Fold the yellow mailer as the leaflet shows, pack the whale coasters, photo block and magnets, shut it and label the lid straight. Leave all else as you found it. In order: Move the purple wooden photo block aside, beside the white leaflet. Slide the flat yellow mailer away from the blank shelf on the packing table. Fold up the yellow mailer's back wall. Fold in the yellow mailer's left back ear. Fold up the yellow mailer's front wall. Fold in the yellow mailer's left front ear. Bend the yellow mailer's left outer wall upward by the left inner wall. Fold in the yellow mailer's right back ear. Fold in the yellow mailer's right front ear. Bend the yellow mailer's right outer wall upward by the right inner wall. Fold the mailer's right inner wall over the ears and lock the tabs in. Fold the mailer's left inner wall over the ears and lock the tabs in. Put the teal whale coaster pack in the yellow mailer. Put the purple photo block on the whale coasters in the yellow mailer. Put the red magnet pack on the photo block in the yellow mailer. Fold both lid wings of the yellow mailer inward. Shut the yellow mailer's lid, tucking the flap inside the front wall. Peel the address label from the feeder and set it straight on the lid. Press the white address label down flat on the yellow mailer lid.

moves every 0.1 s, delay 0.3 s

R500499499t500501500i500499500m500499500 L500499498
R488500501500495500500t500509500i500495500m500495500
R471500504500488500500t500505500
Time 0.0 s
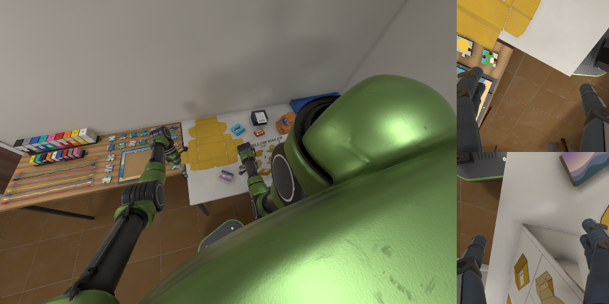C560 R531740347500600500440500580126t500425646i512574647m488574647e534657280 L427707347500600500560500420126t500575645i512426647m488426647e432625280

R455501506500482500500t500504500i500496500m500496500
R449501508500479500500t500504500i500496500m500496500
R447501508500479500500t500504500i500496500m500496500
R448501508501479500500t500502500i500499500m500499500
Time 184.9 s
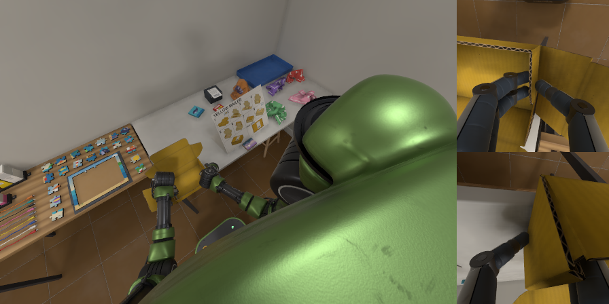C560 R461727348458586530436496423005t500488645i512513645m488507643e543657272 L419719309509598517419517444003t500511645i512490646m488491646e444656225

L499505501496500497500t500485492i500512494m500512494
L498505501496500497500t500479488i500517491m500517491
L499505501496500498500
hold
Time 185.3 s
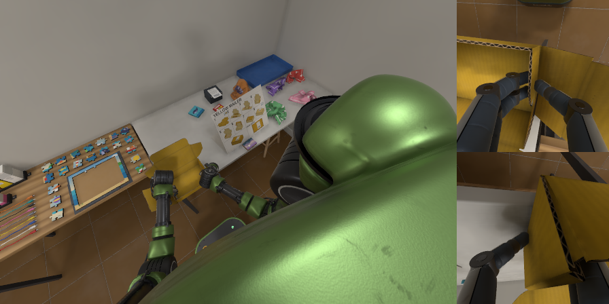C560 R461727348458586530436496423005t500488645i512513645m488507643e543657272 L418720310511598514420517443000t500509645i512492647m488493647e443656227

L500503500499500499500
hold
hold
L501500499t500485493i500513494m500514494
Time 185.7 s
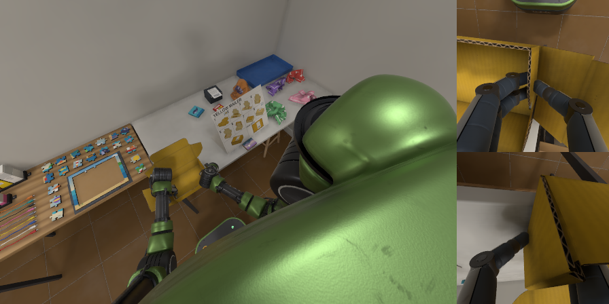C560 R461727348458586530436496423005t500488645i512513645m488507643e543657272 L418721310514599510420517442000t500507644i512493646m488494646e442655231

L501499499t500494498i500505498m500505498
Lt500501500i500499500m500499500
L499499500501500501500t500502500i500498500m500498500
L494498508506500504500t500503500i500497500m500497500
L489497517511500508500t500504500i500496500m500496500
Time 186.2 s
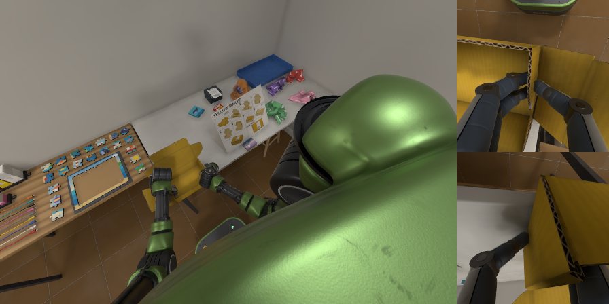C560 R461727348458586530436496423005t500488645i512513645m488507643e543657272 L418721310515598510420517442000t500508644i512492646m488493646e442655231

L485495524515500511500t500512500i500489500m500488500
L485495524515500511500t500511501
L490496517511500508500t500508501
hold
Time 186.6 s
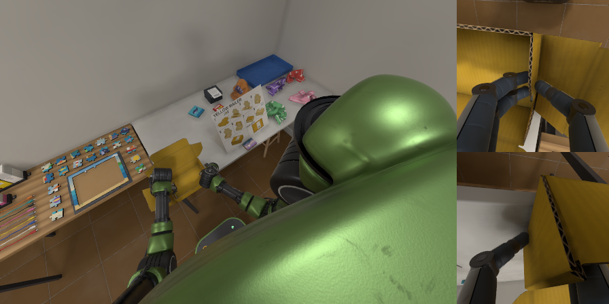C560 R461727348458586530436495423005t500488645i512513645m488507643e543657272 L415720314509598518419517444006t500512644i512489646m488489646e442655230

hold
Lt500501500
hold
Lt500496500i500503500m500504500
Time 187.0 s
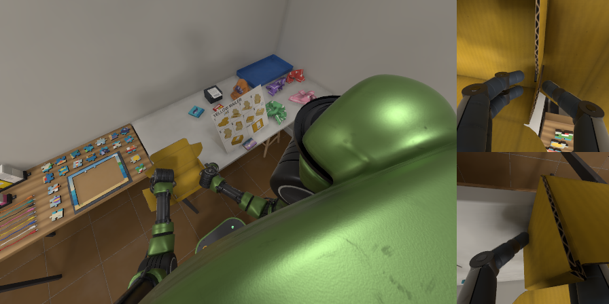C560 R461727348458586530436496423005t500488645i512513645m488507643e543657271 L412719320500596529418517446024t500521645i512480646m488479647e443656229

Li500504500m500505500
Li500504500m500505500
Lt500495500i500504500m500505500
Lt500495500i500504500m500505500
Lt500495500i500504500m500505500
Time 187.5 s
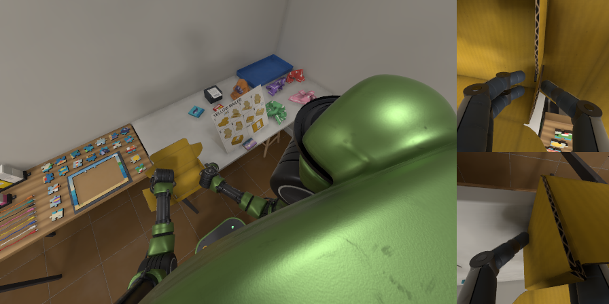C560 R461727348458586530436496423005t500488645i512513645m488507643e543657271 L412719320500596529418517446019t500519645i512482646m488482647e443656229

Lt500495500i500504500m500505500
Lt500495500i500504500m500505500
Lt500495500i500504500m500505500
Lt500495500i500504500m500505500
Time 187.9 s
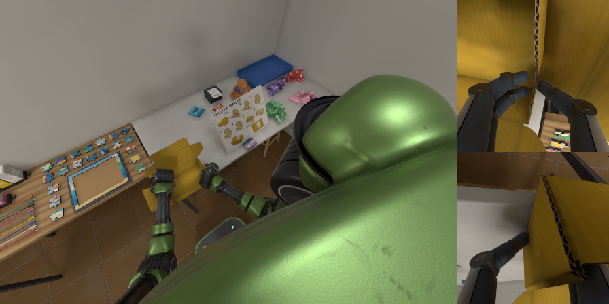C560 R461727348458586530436496423005t500488645i512513645m488507643e543657271 L412719320500596529418517446009t500514645i512486646m488488647e443656229

Lt500497500i500504500m500505500
Lt500500499i500505500m500501499
Lt500498499i500501500m500503499
Lt500489495i500506497m500509496
Lt500480490i500511494m500515493
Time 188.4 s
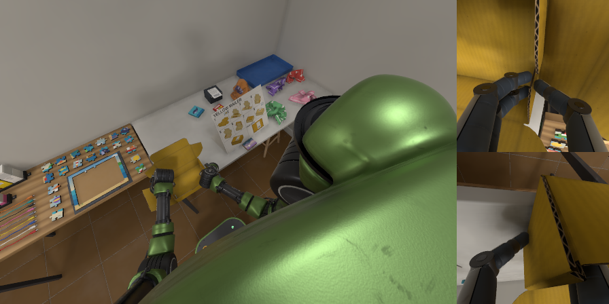C560 R461727348458586530436496423005t500488645i512513645m488507643e543657271 L412719320500596529418517446001t500509646i512491647m488492648e443656229

Lt500476486i500516491m500519490
Lt500478487i500516492
L500500499501500501500
L501502498503500502500t500479488
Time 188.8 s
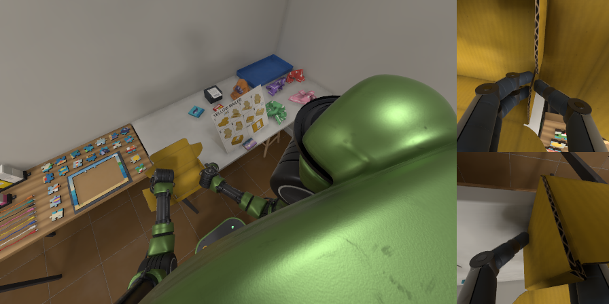C560 R461727348458586530436495423005t500488645i512513645m488507643e543657272 L412719320500596529418517446000t500508645i512492646m488493647e443656229

L502504497504501503500
L502505497505500503500
L502507496505500503500
L502508496504500503500
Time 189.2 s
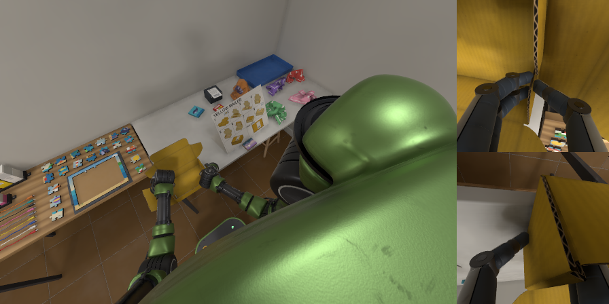C560 R461727348458586530436495423005t500488645i512513645m488507643e543657271 L412720320499595531417516446000t500507644i512492646m488493647e443656228

L502507497503500502500
L501506498502500501500
hold
hold
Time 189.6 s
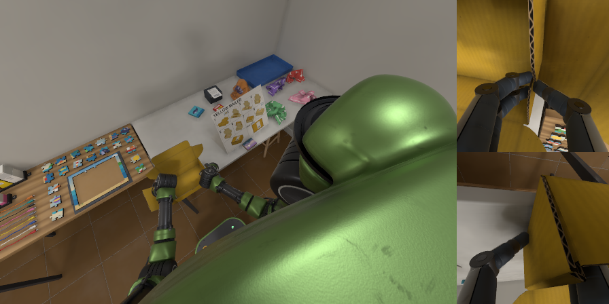C560 R461727348458586530436496423005t500488645i512513645m488507643e543657272 L412721320495593536417516447000t500507644i512492646m488493647e444657224

hold
Lt500485492i500513494m500515493
L500503499t500495498i500504498m500505498
Lt500501500i500499500m500499500
Lt500502500i500498500m500498500
Lt500503500i500497500m500497500
L501501500t500504500i500496500m500496500
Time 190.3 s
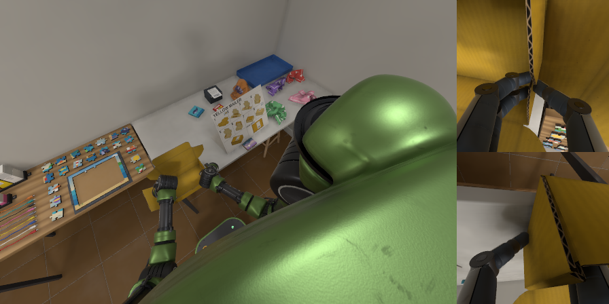C560 R461727348458586530436495423005t500488645i512513645m488507643e543657272 L412721319494592538417516447000t500507644i512492646m488493647e444657223

Lt500511500i500491500m500490499
Lt500510501m500491500
Lm500494500
hold
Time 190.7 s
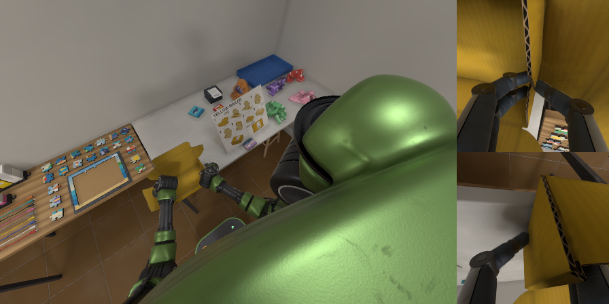C560 R461727348458586530436495423005t500488645i512513645m488507643e543657272 L412722319495593538417516447004t500510644i512489646m488489647e444657223

hold
L500498499
hold
L500498499
hold
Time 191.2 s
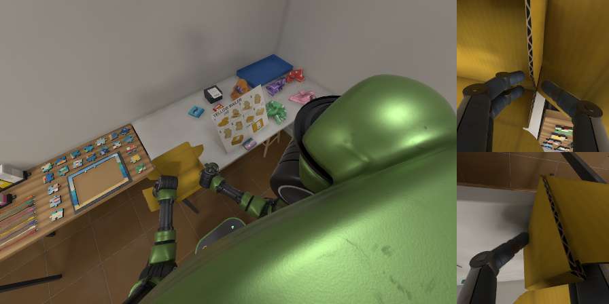C560 R461727348458586530436496423005t500488645i512513645m488507643e543657272 L412722319495593538417516447021t500520645i512481646m488482647e444657223

hold
L502484497t500507500i500493500m500492500
L504468496
L509458498500501498500t500506500
L514460503499503495500
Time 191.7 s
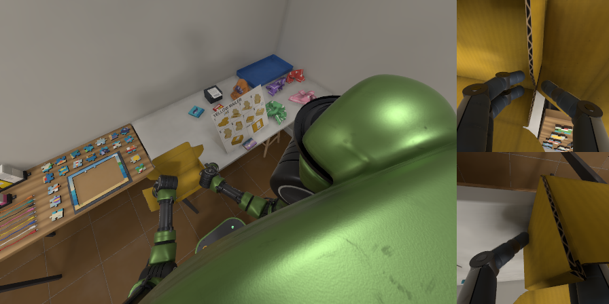C560 R461727348458586530436496423005t500488645i512513645m488507643e543657272 L412722319495593538417516447021t500520645i512481646m488482647e444657223

L524474513497505490500m500499500
L534487524495507485500
L540497531494508482500
L542500533495509481500
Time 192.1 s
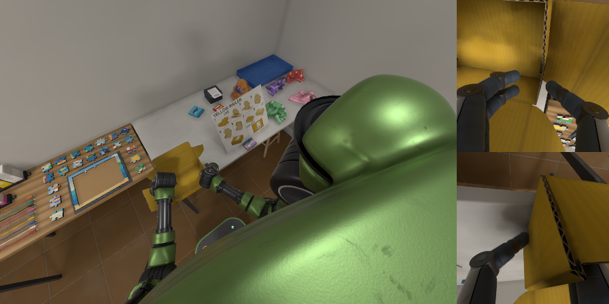C560 R461727348458586530436496423005t500488645i512513645m488507643e543657272 L415709319497593537416518448035t500527645i512474646m488474647e445657222

L541501533495508482500
L541502532496507484500
L539503531497505489500
L537505530499503494500
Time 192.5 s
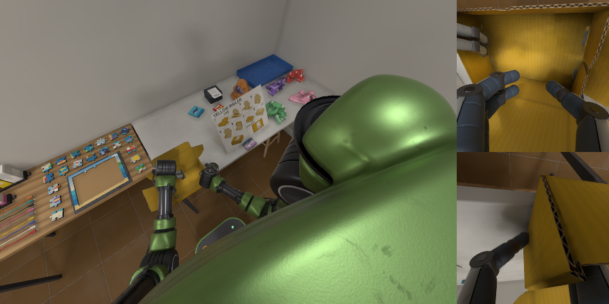C560 R461727348458586530436496423005t500488645i512513645m488507643e543657271 L428707328519593531417532455036t500527645i512474646m488474647e443655234

L535506528
L532508525500500499500
L522510517
L510512508
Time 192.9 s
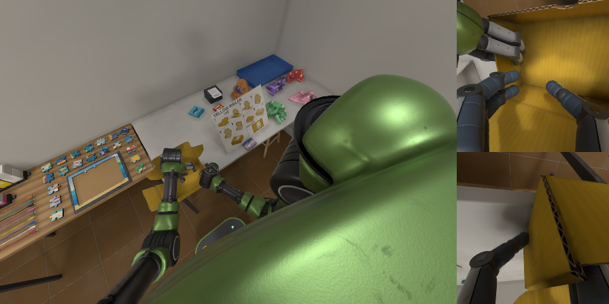C560 R461727347458586530436496423005t500488645i512513645m488507643e543657271 L443708340535590525419542459036t500527645i512474646m488474647e444650247

L502509502
L500505499
hold
Li500499501
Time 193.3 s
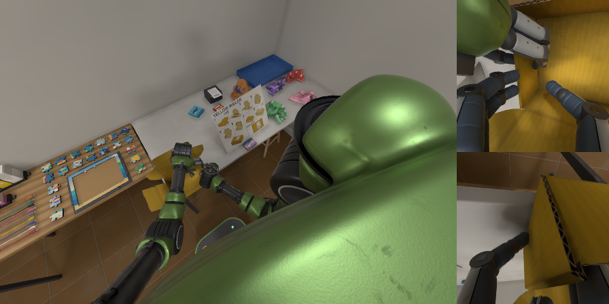C560 R461727347458586530436495423005t500488645i512513645m488507643e543657271 L452712347535590525420543459036t500527645i512474646m488474647e446647254

hold
hold
L501501498500497500500
L502502498500494500500i500498501
L502505498500494500500
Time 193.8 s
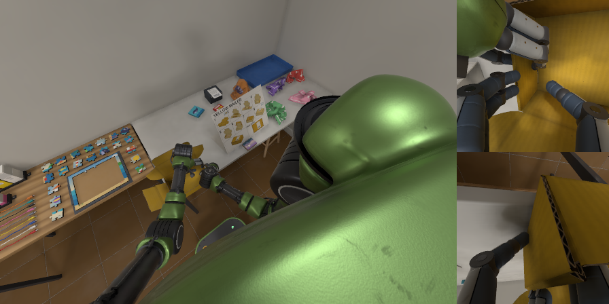C560 R461727348458586530436495423005t500488645i512513645m488507643e543657271 L452713347536590525420543459035t500527645i512475646m488474647e446647255

L501509498
L500512498i500497502
L499514498
L499516498i500498503
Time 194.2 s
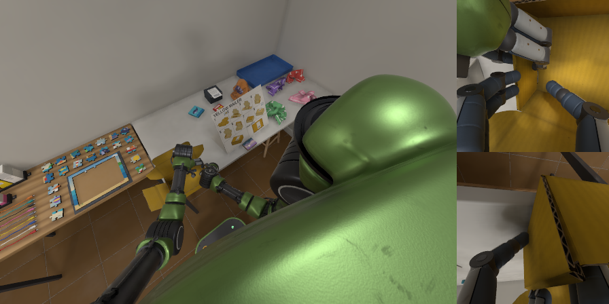C560 R461727348458586530436496423005t500488645i512513645m488507643e543657272 L452713347535590527423544455035t500527645i512475645m488474647e446647254

L499518498m500503500
Li500501504
Lm500507500
Li500505503m500509499
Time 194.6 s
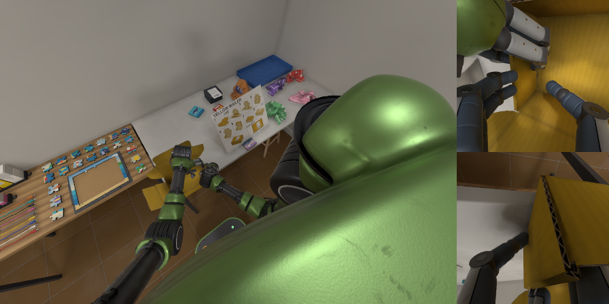C560 R461727349458586530436496423005t500488645i512513645m488507643e542657273 L451714348537589528423546455039t500527645i512471645m488470647e445647255

Lm500511499
R499501499501499500500 Li500508502m500513498
Li500509502m500514497
L501515499i500510502m500515497
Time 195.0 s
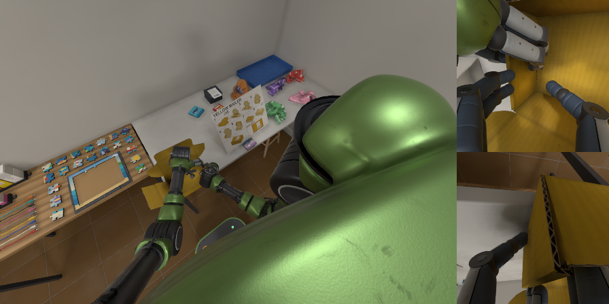C560 R461727349458586530436495424005t500487645i512513645m488506643e542657273 L451714348538588529424547456042t500527645i512468647m488467648e445647254

Li500510502m500516497
L500516498497499506500i500511502m500516497
L499516497496498508500i500511502m500517497
L499517497495498509500i500511502m500517496
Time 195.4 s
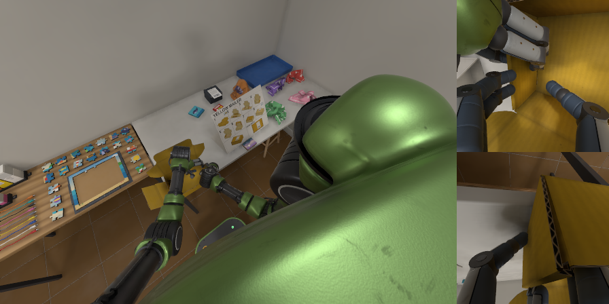C560 R461727349458585530436495423005t500487645i512513645m488506643e542657273 L451714348538588529424548456040t500527645i512470647m488469647e445647255

L499518497495498509500m500518496
R500501500 L498520497495499508500i500511502
L498521497495499507500i500510501m500518496
Li500510501m500518496
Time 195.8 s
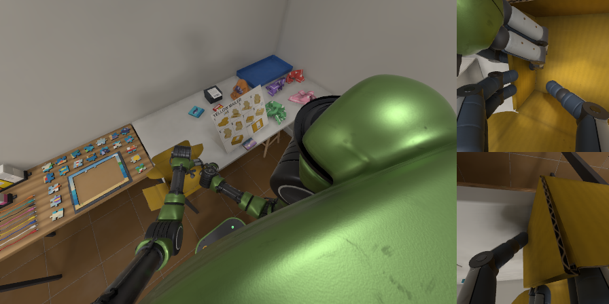C560 R461727349458585530436496423005t500487645i512513645m488506643e542657273 L451714348535589528423545455038t500527645i512472647m488471647e445647255

Li500499499m500520498
Li500494499m500521499
Li500493499m500522499
Lm500523499
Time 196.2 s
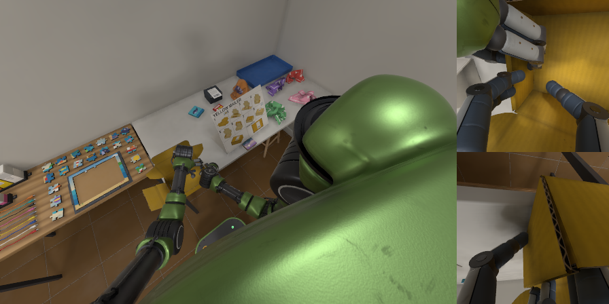C560 R460727349458585530436496423005t500487645i512513645m488506643e542657273 L450715348533591527421542455034t500527645i512482648m488469644e446647256

Li500497499m500524499
Lm500525499
Rt500516493i500500501m500484490 L499517496t500505500i500493500m500521501
Rt500506498m500494497 L500508497497499503500t500507500i500492500m500518501
R500500500t500499500i500501500m500501500 L500497496498500502500m500517501
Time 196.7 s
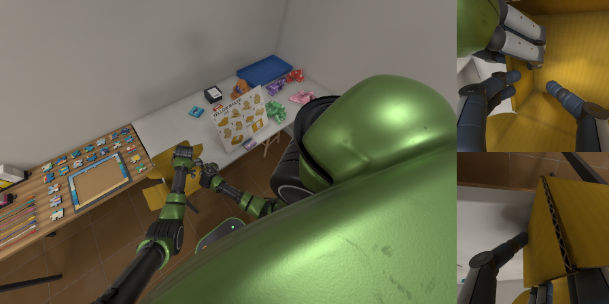C560 R460727349458585530436496423005t500487645i512513645m488506643e542657273 L450715348532591528421542455037t500527645i512476647m488469644e446647255

Rt500498500i500502500m500502500 L494487490499500501500i500495500m500516500
Rt500496500i500504500m500502500 L486479481499500500500
Rt500496500i500505501m500503500 L474473472500500500500i500499500m500493500
R500497498500500500500t500491500i500511501m500511501 L466474463m500485500
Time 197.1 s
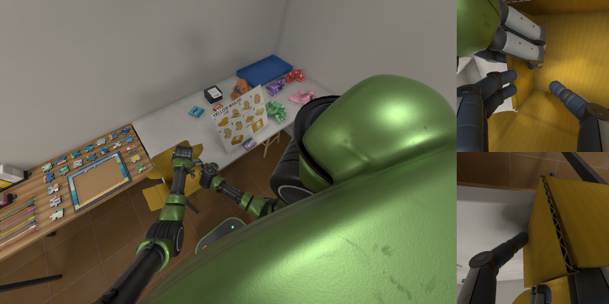C560 R461727348458586530436496423007t500487645i512513645m488508644e543657272 L450713347532590528421542455045t500532646i512469646m488472648e446648253

R500485499494502497500i500513502m500512502 L459479459500499498500m500484500
R499471501488505495500i500509501m500510502 L456484459501499496500
R498462503483506494500i500502501 L454488461501498494500
R498461502481506493500i500498500 L453490462501498493500
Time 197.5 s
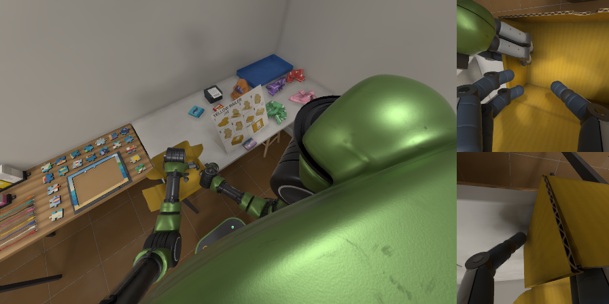C560 R461727347458586530436496423016t500482645i512517645m488512644e543657271 L443706338532590528421542455044t500534645i512467646m488478647e444652244

R497463501480505494500m500501501 L452491462502498493500m500499500
R495467499480505496500m500501501 L453491461502498493500
R492475497479504499500 L453491460502498493500
R488482495479503501500 L454491461502498492500
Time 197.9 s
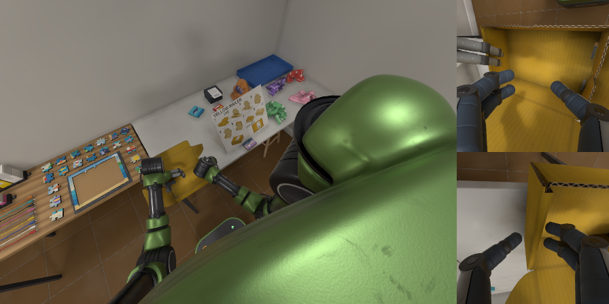C560 R461715348465592517431487429030t500476645i512525647m488522646e538657275 L427700324538588530425548454049t500534645i512467646m488468647e441655232

R486488494479502502500 L454492460504498491500
R483490492480502504500 L455495460506499489500
R476498486484501506500 L457499459508499486500
R468508479489500508500 L459504460510500484500
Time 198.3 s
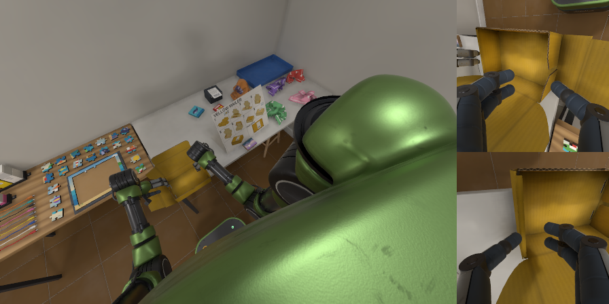C560 R458706347468595494427472438030t500476645i512523646m488523647e528657283 L410697310545583533431556454049t500534645i512467646m488468647e438656225

R467521476494500508500 L462514461510500485500
R471530478497500507500 L466525463509500488500
R483540486499500505500 L474537470506500492500
R494544494 L482544478
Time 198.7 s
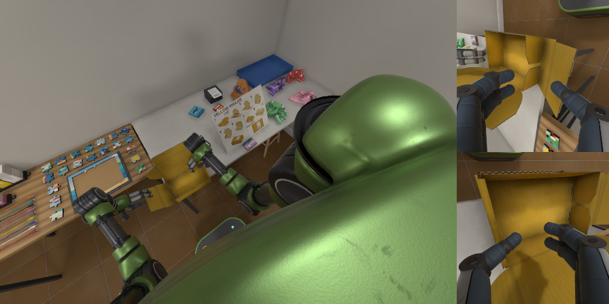C560 R450705342462589475429455447030t500476645i512523646m488523647e522656288 L394696295558570541443571459049t500534645i512467646m488468647e435656221

R502539500 L493547489500500501500
R503529501 L500544497498499504500
R502521500 L504529501
R501517499 L503514501
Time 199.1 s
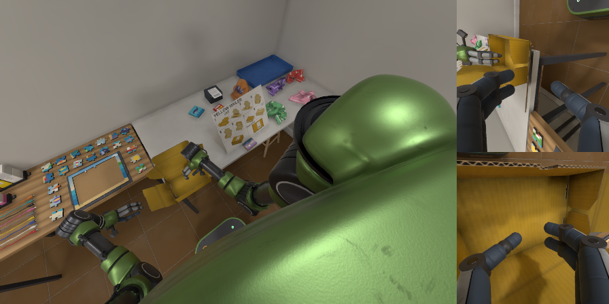C560 R442718337456586473432449448030t500476645i512523646m488523647e522656288 L384707285566558547452581466049t500534645i512467646m488468647e430655221

R501511499
Rt500495502
Rt500492503
Rt500490504
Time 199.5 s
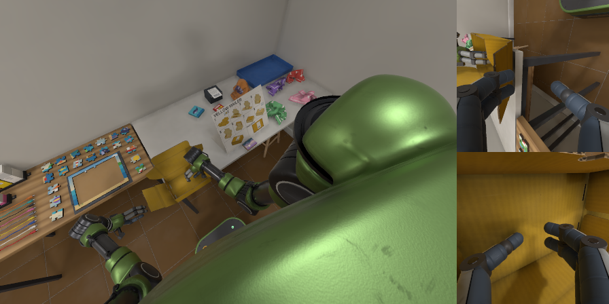C560 R442726337456586473432449448026t500480644i512523646m488523647e521656288 L384719284564561546450579465049t500534645i512467646m488468647e430655221

Rt500488505
Rt500487505
Rt500485505
Rt500483505
Rt500482505 L501499501
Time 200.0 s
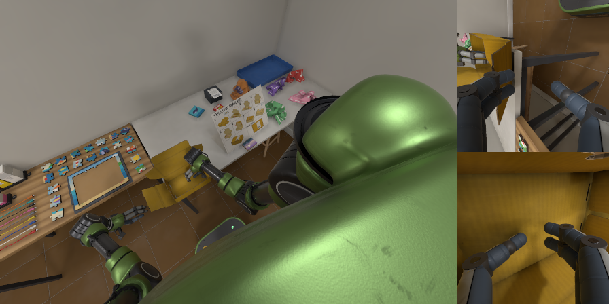C560 R442727338457586474431450447023t500483643i512523646m488523647e520656289 L384720284564562546450579464049t500534645i512467646m488468647e430655221

Rt500481505
Rt500479505
R501507498t500478505 L500499500
Rt500477505
Rt500476505
R501509498t500475505 L505500504
R501512498t500474504 L513502512
R501513498t500473504 L520501520500501499500
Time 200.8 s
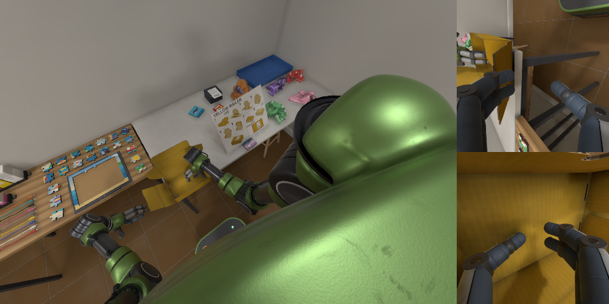C560 R442726338456586474432449448024t500482644i512523646m488523647e520656290 L383719285564561546450579464049t500534645i512467646m488468647e429655222

Rt500471504 L524497526501501498500
Rt500470505 L525492528
R501512498t500468505 L525487528500500500500
Rt500467504 L525484528499500502500
